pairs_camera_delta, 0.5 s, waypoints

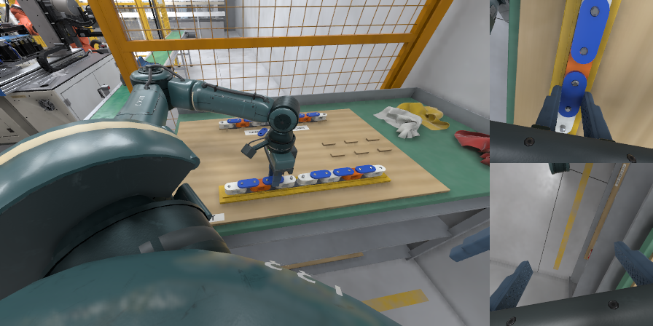R 366 169 231, 0 72 69, -64 -53 55, 110. L 86 45 518, 1 72 70, -16 -69 71, 27. Base. Head 50 44. Camera 460, 0 -72 -70

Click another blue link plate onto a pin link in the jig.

R: position x=+0 y=+0 z=+0 | L: position x=+0 y=+0 z=+0 rotation rx=+0.0 ry=+0.4 rz=+0.3 grip=+11 | base forward=+0 left=+0 turn_left=+0.0
